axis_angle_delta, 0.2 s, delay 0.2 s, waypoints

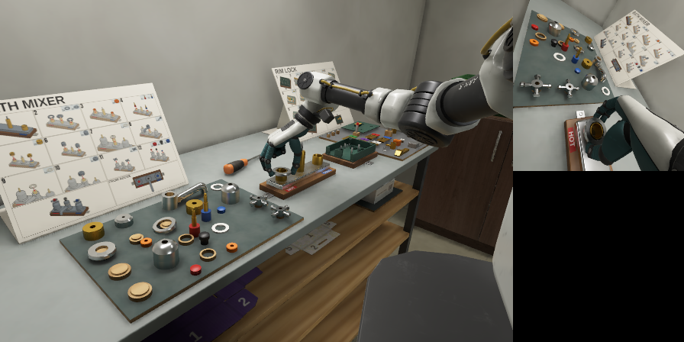R 423 -620 61, -1 1 -100, 89 46 -1, 45, tips 15 16 124, 24 76 125, 7 77 125, -10 43 56, -22 42 51. Base. Camera 165 221 434, 34 -85 -39, -93 -37 2

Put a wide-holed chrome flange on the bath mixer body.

position: 0.0 0.0 -1.3; rotation: -0.37 -0.61 0.70 0.7; gripper: 3.1; thumb: 0.1 0.4 0.0; index: 0.0 -0.2 0.0; middle: 0.0 -0.2 0.0; ring: 0.0 0.0 0.0; little: 0.0 0.0 0.0
base: 0.0 0.0 0.0
